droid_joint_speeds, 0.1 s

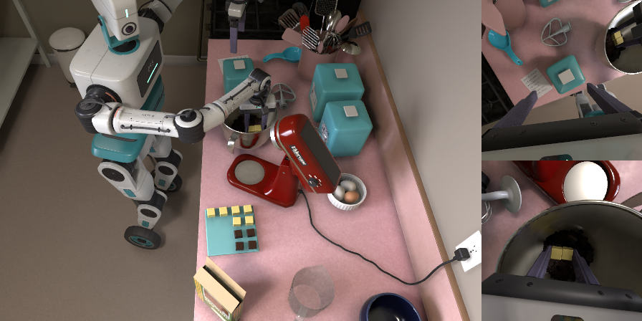R joints 95 2 -94 63 96 -89 132, 524 21 68, 0 0 -100, -95 -31 0, 51. L joints 129 57 -98 104 117 -109 50, 390 288 268, 0 0 -100, 0 -100 0, 128. Torso joints 393. Base. Camera 634 -901 1186, -10 56 -82, 98 22 3

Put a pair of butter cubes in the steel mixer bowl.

[0.00, 0.00, 0.00, 0.00, 0.00, 0.00, 0.00, 0.49, 0.00, 0.00, 0.00, 0.00, 0.00, 0.00, 0.00, 0.00, 0.000, 0.000, 0.000, 0.00]
